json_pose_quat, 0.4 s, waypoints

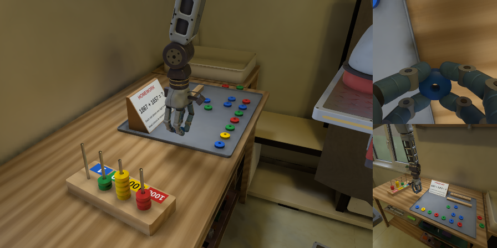R 665 124 91, 0 -1 -100, -2 100 -1, 8, tips 19 -11 146, 18 13 145, -18 12 145, -18 -13 146. Base. Camera 178 822 587, 48 -73 -49, -83 -55 1
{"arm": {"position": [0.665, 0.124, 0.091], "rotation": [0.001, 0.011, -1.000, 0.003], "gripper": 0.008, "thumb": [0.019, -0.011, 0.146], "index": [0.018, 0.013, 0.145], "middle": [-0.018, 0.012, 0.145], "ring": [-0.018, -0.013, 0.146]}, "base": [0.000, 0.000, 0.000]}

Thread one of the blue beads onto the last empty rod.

{"arm": {"position": [0.699, 0.212, 0.134], "rotation": [0.000, 0.009, -1.000, 0.002], "gripper": 0.000, "thumb": [0.018, -0.003, 0.142], "index": [0.018, 0.000, 0.140], "middle": [-0.018, 0.000, 0.140], "ring": [-0.018, 0.002, 0.140]}}
